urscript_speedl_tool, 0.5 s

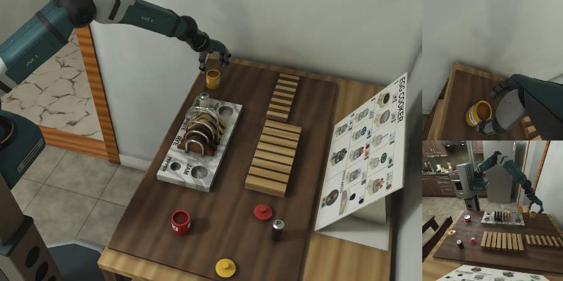R 3 974 1247, 0 100 0, 81 0 58, 62, tips 15 8 124, 21 85 125, 4 85 126. Base. Camera 1066, 0 73 68, 100 0 0

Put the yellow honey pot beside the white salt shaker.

speedl(in_tool([-0.001, 0.001, 0.053, 0.00, 0.00, 0.00]), a=5)
rq_move(125)
set_thumb([0.000, 0.014, 0.001])
set_index([0.000, -0.016, 0.000])
set_middle([0.000, -0.014, 0.000])
set_base([0.000, 0.000, 0.000])
